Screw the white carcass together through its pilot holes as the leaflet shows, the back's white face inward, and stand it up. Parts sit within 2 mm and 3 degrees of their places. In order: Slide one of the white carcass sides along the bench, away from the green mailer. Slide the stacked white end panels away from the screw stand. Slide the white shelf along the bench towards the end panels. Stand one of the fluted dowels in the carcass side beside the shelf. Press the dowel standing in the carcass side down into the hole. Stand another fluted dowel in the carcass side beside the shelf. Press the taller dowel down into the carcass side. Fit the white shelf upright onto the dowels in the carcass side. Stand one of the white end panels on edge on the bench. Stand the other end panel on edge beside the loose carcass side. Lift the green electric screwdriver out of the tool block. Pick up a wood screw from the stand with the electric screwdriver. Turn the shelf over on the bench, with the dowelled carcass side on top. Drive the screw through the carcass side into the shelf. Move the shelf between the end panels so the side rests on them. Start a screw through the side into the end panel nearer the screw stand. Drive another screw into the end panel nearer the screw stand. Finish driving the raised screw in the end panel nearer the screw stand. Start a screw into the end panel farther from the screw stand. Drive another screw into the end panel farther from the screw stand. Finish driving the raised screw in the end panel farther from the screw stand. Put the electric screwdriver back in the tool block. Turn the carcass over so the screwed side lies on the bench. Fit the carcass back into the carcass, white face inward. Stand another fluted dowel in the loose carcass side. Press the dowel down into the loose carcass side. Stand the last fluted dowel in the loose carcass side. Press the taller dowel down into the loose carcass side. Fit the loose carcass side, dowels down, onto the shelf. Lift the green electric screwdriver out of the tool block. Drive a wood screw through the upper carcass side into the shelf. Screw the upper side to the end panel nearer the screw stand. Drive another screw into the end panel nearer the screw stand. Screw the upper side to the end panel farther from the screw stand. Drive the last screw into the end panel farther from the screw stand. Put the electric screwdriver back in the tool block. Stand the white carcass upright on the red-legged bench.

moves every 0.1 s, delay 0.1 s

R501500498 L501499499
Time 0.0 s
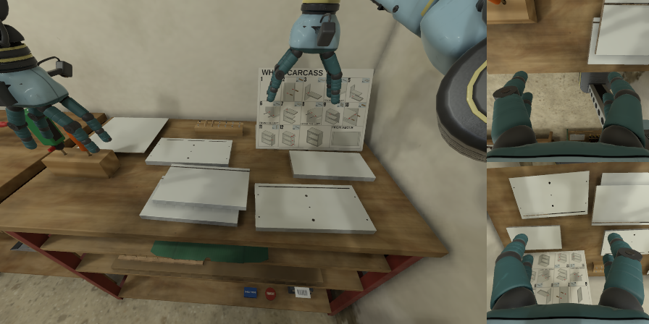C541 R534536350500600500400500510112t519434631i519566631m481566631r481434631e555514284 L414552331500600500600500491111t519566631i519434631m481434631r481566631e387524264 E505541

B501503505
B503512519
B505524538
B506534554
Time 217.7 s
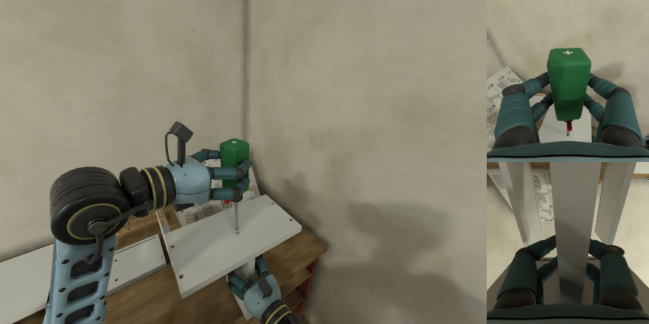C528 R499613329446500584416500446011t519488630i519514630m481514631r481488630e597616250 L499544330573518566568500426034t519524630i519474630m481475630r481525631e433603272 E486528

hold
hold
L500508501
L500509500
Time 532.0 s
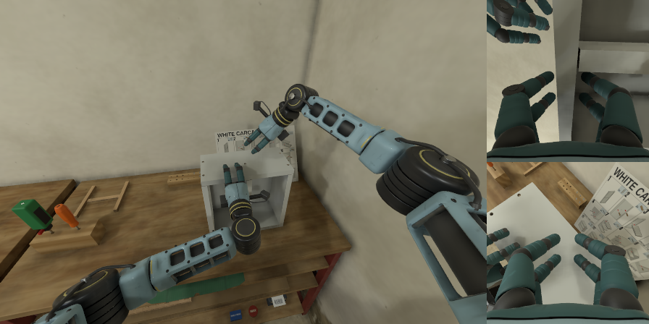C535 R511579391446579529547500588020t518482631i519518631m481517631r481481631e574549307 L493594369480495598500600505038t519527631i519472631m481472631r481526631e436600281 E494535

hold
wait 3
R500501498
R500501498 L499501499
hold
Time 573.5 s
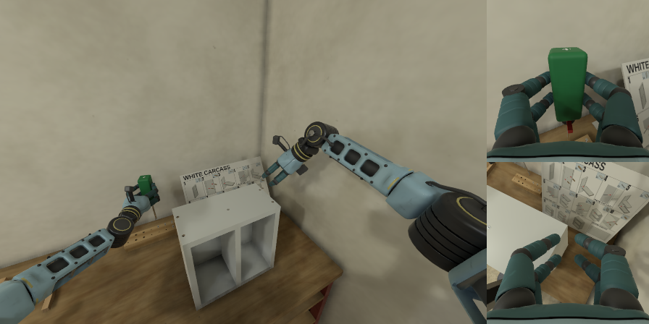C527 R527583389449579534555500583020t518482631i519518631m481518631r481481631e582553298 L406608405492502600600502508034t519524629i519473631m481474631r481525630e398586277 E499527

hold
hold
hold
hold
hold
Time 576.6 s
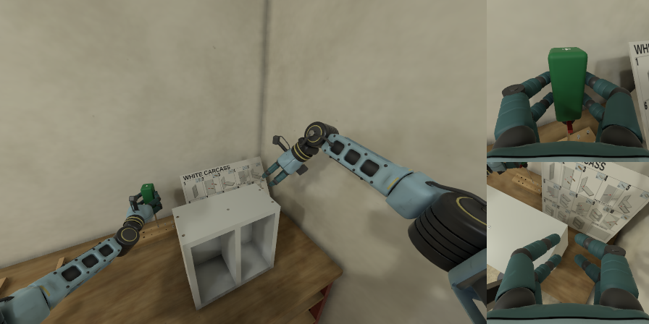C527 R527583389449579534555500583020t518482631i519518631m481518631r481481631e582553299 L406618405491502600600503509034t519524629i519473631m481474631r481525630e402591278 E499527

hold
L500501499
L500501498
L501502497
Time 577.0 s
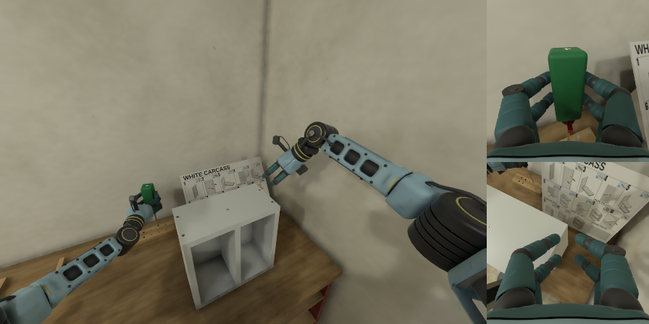C527 R527583389449579534555500583020t518482631i519518631m481518631r481481631e581553299 L406618406491502600600503509034t519524629i519473631m481474631r481525630e402591279 E499527

hold
hold
L501496498
L501492498e497494502
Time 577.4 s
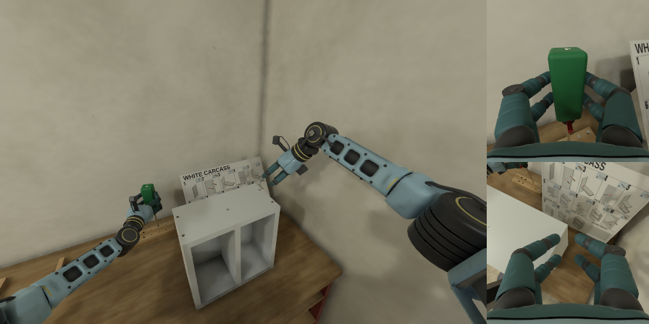C527 R527583389449579534555500583020t518482631i519518631m481518631r481481631e581553299 L406618405491502600600503509034t519524629i519473631m481474631r481525630e402592278 E499527

L501485499t499460476i499557453m499556452r499445454
L500479499
L501473498
L501471497
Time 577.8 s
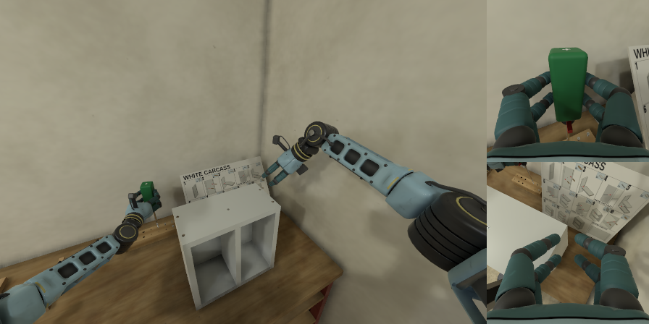C527 R527583389449579534555500583020t518482631i519518631m481518631r481481631e582552298 L406615405491503600600503509034t518524629i519473631m481474631r481525630e401589278 E499527

L501470497
L501473498
L501477499
L502482499
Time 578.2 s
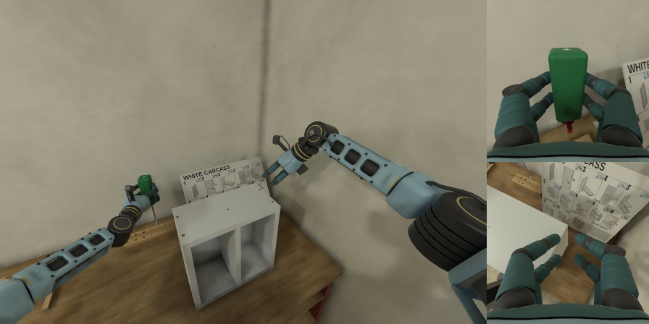C527 R527583389449579534555500583020t518482631i519518631m481518631r481481631e582552298 L406606405491503600600503509034t518524629i519473631m481474631r481525630e398586277 E499527

L501488498
hold
L501495498
hold
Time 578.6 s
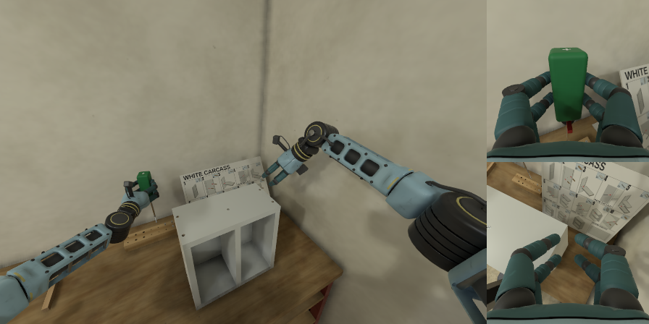C527 R527583389449579534555500583020t518482631i519518631m481518631r481481631e582552298 L406603405491503600600503509034t518524629i519473631m481474631r481525630e396584277 E499527

hold
hold
L504490494500505501500
L507480488500510501500
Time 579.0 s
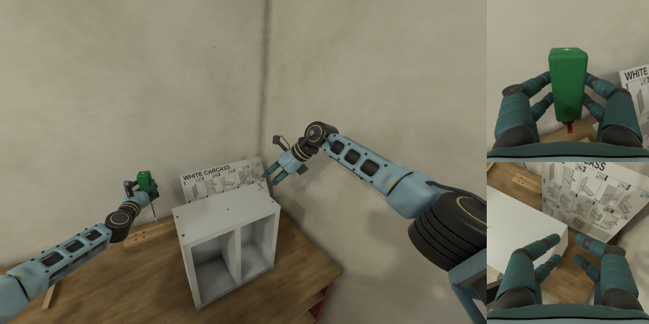C527 R527583389449579534555500583020t518482631i519518631m481518631r481481631e582552298 L406603405491503600600503509034t518524629i519473631m481474631r481525630e396584277 E499527

L510466480500517500500t501460476i499557453m499556452r499445454
L513455473500522500500i499557453m499556452r499445454
L518444466500528500500i499557453m499556452r499445454
L522437459500532500500t499460476i499557452m499556452r499445454
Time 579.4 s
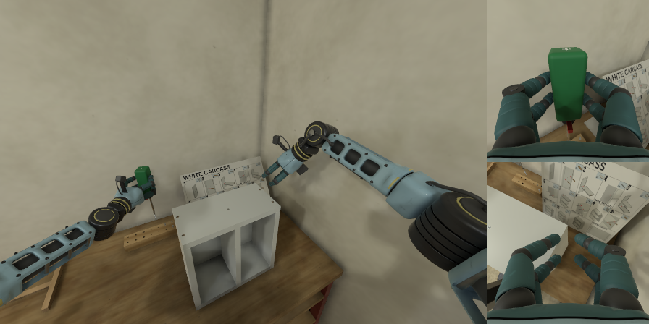C527 R527583389449579534555500583020t518482631i519518631m481518631r481481631e582552298 L409594400508503600600503492034t520524629i519473631m481474631r481525630e390580271 E499527

L526432454499534500500i499557452m499556452r499445454
L529430449500534501500i499557453m499556452r499445454
L533429447500534501500t500460476i499557453m499556452r499445454
L536431446501533501500i499557453m499556452r499445454
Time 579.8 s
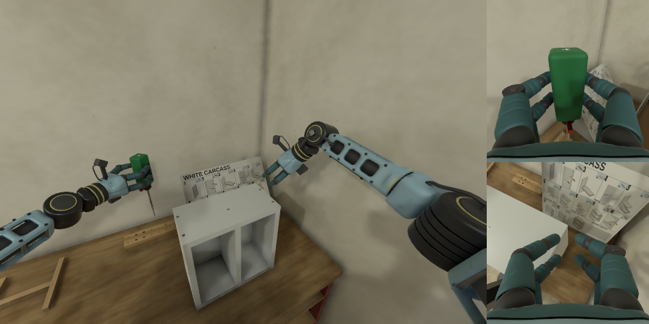C527 R527583389449579534555500583020t518482631i519518631m481518631r481481631e582552299 L418574386542504591591502458034t519524629i519473631m481474631r481525630e383575261 E499527

L539433446501531500500i499557453m499556452r499445454
L543435447501530500500i499557453m499556452r499445454e496485496
L548438450500528500500i499557453m499556452r499445454e499485503
L551442453500526500500i499557453m499556452r499445454e502487510
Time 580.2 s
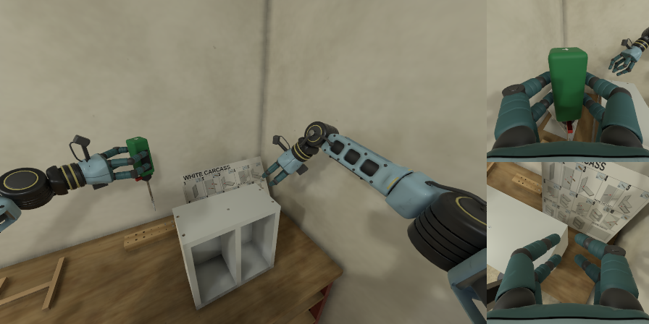C527 R527583389449579534555500583020t518482631i519518631m481518631r481481631e582553299 L430554370568504573573503431034t519524629i519473631m481474631r481525630e380571256 E499527

L554448458500523500500i499557453m499556452r498445454e505490516
L553455463501521499500i499557453m499556452r498445454e507493519
L548466471501517499500i498557453m499556452r498445454e508497519
L539478478501513499500i498557453m498556452r498445454
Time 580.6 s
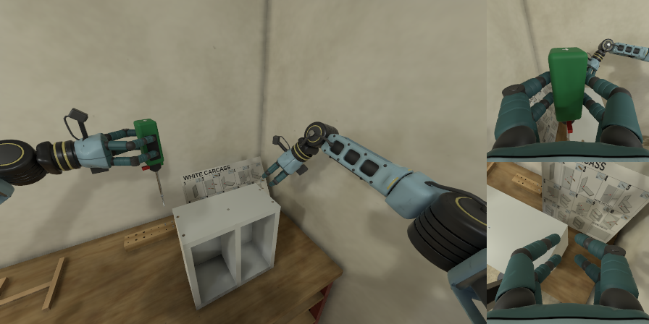C527 R527583389449579534555500583020t518482631i519518631m481518631r481481631e582553299 L446539358584504554554503416034t519524629i519473631m481474631r481525630e380567259 E499527

L528490485500508500500i498557453m498556452r498445454
L517500491500505500500i498557453m498556452r498445454
L509505495i498557453m498556452r498445454
L504507497i498557453m498556452r498445454
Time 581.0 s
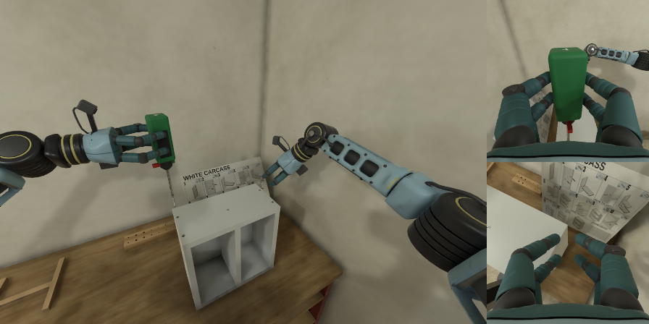C527 R527583389449579534555500583020t518482631i519518631m481518631r481481631e582553299 L454536353589503546546502411034t519524629i519473631m481474631r481525630e382567262 E499527

Li498557453m498556452r498445454
L501502498i498557453m498556452r498445454
Li498557453m498556452r498445454
Li498557452m498556452r498445454
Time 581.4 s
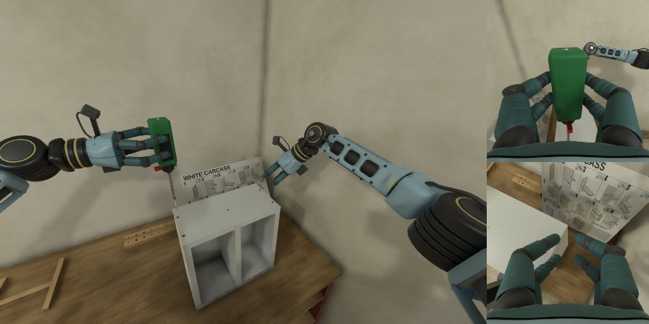C527 R527583389449579534555500583020t518482631i519518631m481518631r481481631e582553299 L455538353589503546546503411034t519524629i519473631m481474631r481525630e382568262 E499527

Li498557452m498556452r498445454
Li498557453m498556452r498445454
Li498557453m498556452r498445454
Li498557453m498556452r498445454
L501499498i498557452m498556452r498445454
L501500498i498557452m498556452r498445454
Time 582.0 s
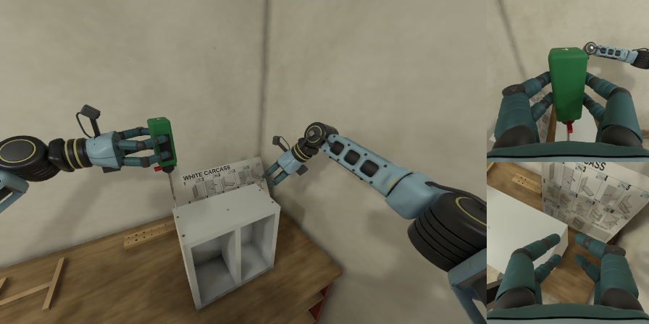C527 R527583389449579534555500583020t518482631i519518631m481518631r481481631e582553299 L455538353589503546546502411034t519524629i519473631m481474631r481525630e382568262 E499527

Li498557452m498556452r498445454
Li498557453m498556452r498445454
Li498557453m498556452r498445454
Li498557452m498556452r498445454
Li498557452m498556452r498445454
Li498557452m498556452r498445454
L501501498i498557452m498556452r498445454
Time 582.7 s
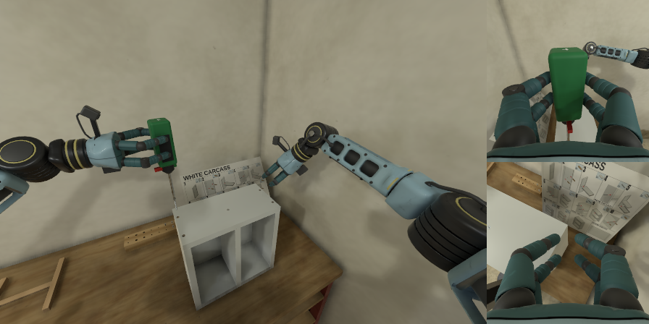C527 R527583389449579534555500583020t518482631i519518631m481518631r481481631e582553299 L455538353589503546546502411034t519524629i519473631m481474631r481525630e382568262 E499527

L500505498i498557452m498556452r498445454
L500510497i498557452m498556452r498445454
L500513497i498557452m498556452r498445454
L500515497i498557452m498556452r498445454
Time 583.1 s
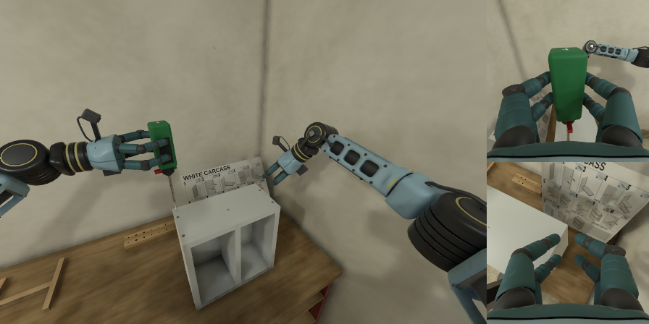C527 R527583389449579534555500583020t518482631i519518631m481518631r481481631e582553299 L455540353589503546546503411034t519524629i519473631m481474631r481525630e381568261 E499527

L501515498500501500500i498557452m498556452r498445454
L501514498i498557452m498556452r498445454
L501512498i498557452m498556452r498445454
L501509498i498557452m498556452r498445454
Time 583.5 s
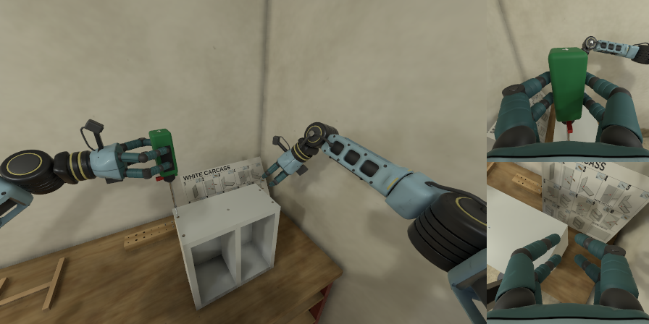C527 R527583389449579534555500583020t518482631i519518631m481518631r481481631e582553299 L454545353589503545545502411034t519524629i519473631m481474631r481525630e381570260 E499527

Li498557452m498556452r498445454
Li498557453m498556452r498445455
Li498557453m498556452r498445455
Li498557452m498556452r498445454
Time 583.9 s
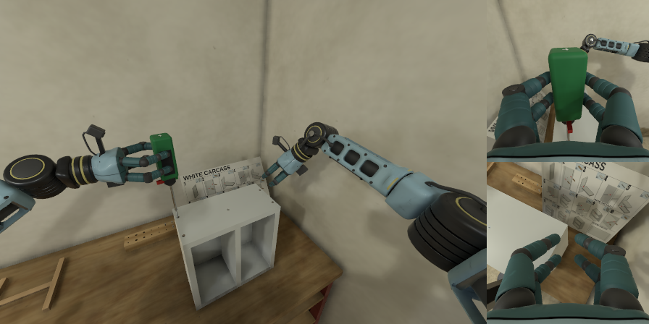C527 R527583389449579534555500583020t518482631i519518631m481518631r481481631e582553299 L454547352589503545545502411034t519524629i519473631m481474631r481525630e381571259 E499527

Li498557452m498556452r498445454
Li498557452m498556452r498445454
L501501499i498557453m498556452r498445455
L501505498i498557453m498556452r498445455
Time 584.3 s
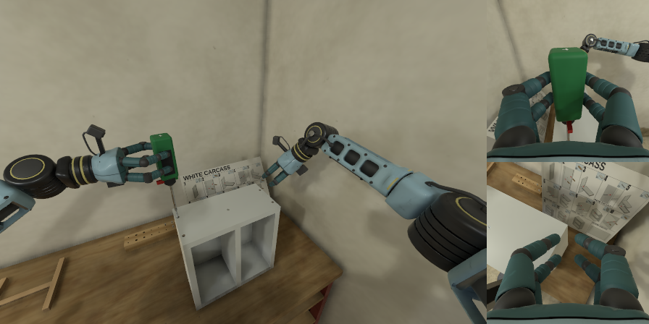C527 R527583389449579534555500583020t518482631i519518631m481518631r481481631e582553299 L454547352589503545545502411034t519524629i519473631m481474631r481525630e381571259 E499527

L501508499i498557453m498556452r498445455
L501509499i498557452m498556452r498445454
L500508500i498557452m498556452r498445454
L500508501i498557453m498556452r498445455
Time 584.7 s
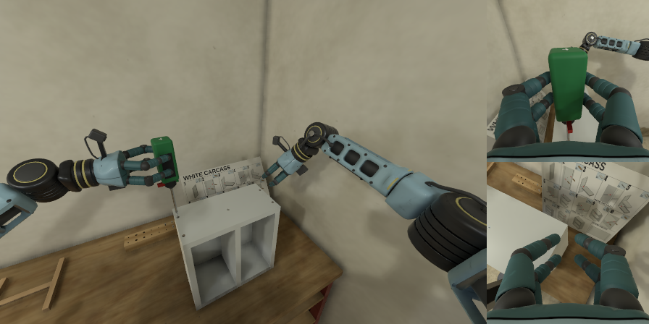C527 R527583389449579534555500583020t518482631i519518631m481518631r481481631e582553299 L454550353589503545545502411034t519524629i519473631m481474631r481525630e381572259 E499527

L500507501i498557452m498556452r498445454
Li498557452m498556452r498445454
L501508502499500501500i498557452m498556452r498445454
Li498557452m498556452r498445454
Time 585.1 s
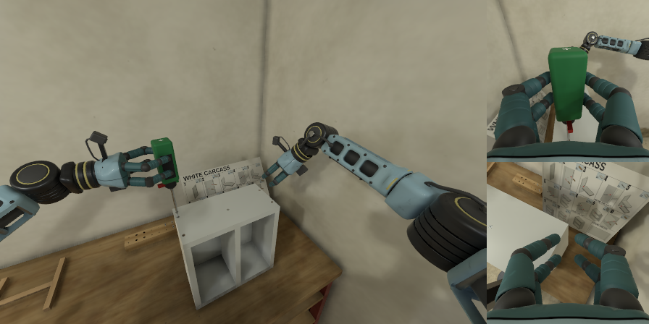C527 R527583389449579534555500583020t518482631i519518631m481518631r481481631e581553300 L454550354589502545545503411034t519524629i519473631m481474631r481525630e381572260 E499527

Li498557452m498556452r498445454
L500508501
L500509501
Le501506500
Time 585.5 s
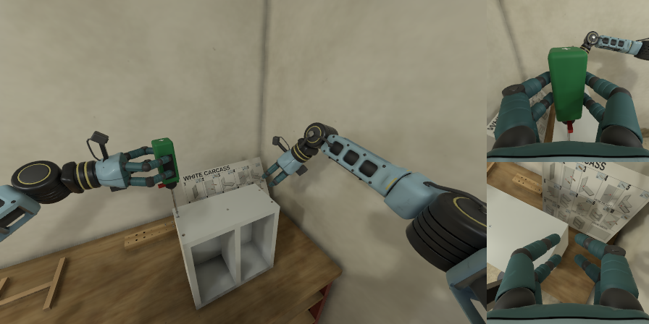C527 R527583390449579534555500583020t518482631i519518631m481518631r481481631e581553300 L454551354589503545545502411034t519524629i519473631m481474631r481525630e381573261 E499527

hold
hold
hold
hold
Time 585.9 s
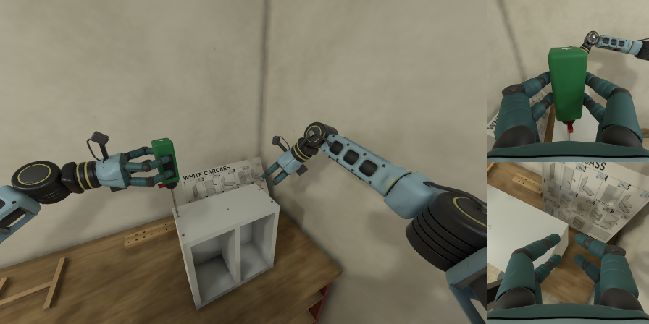C527 R527583390449579534555500583020t518482631i519518631m481518631r481481631e581553300 L454551354589503546546502411034t519524629i519473631m481474631r481525630e381573261 E499527

hold
hold
hold
L500508500
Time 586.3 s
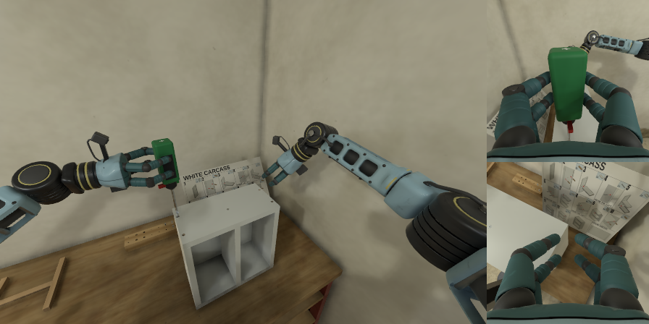C527 R527583389449579534555500583020t518482631i519518631m481518631r481481631e581553300 L454551354589503546546502411034t519524629i519473631m481474631r481525631e381573260 E499527

L500509500
L500510500
hold
L500510501
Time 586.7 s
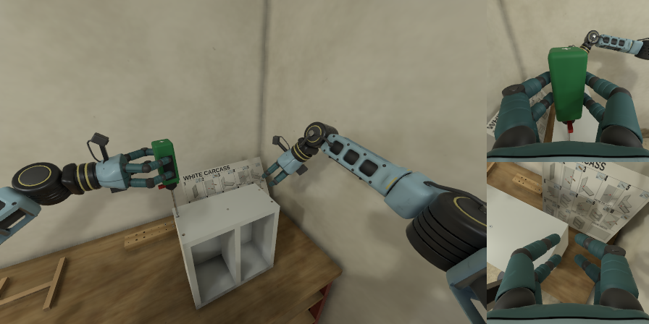C527 R527583390449579534555500583020t518482631i519518631m481518631r481481631e581553300 L454551354589502546546502411034t519524629i519473631m481474631r481525631e381573261 E499527

hold
L500510502
L500510501
L500510501
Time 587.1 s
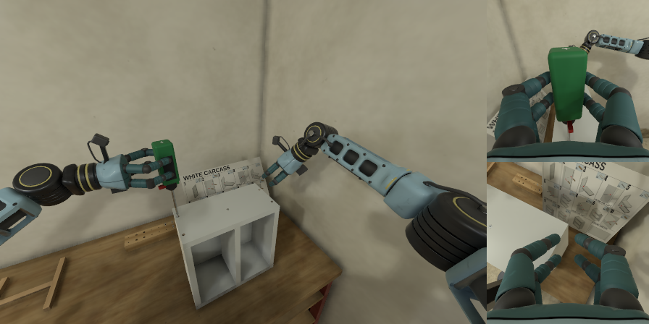C527 R527583390449579534555500583020t518482631i519518631m481518631r481481631e580553300 L454552354589502546546502411034t519524629i519473631m481474631r481525631e381574261 E499527

L500510501
L500510501
L500510501
L500510501
